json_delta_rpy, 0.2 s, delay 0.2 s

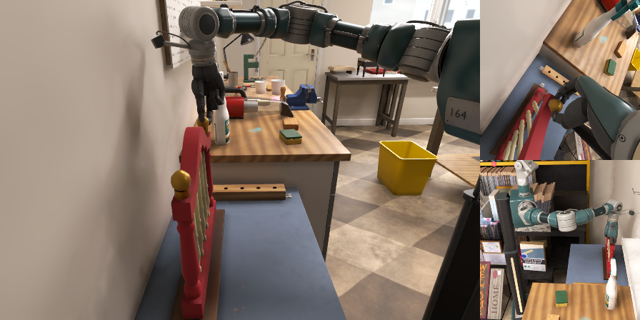R 566 -323 1094, 10 46 -88, -29 -83 -47, 23, tips 15 28 124, 24 67 126, 6 65 125, -10 43 56, -22 41 51. Base. Camera 653 389 1295, -23 -88 -41, -97 25 -1

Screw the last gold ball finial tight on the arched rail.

{"arm": {"rotation": {"roll": 0.2, "pitch": 0.3, "yaw": -2.4}, "grip": 0.09}}
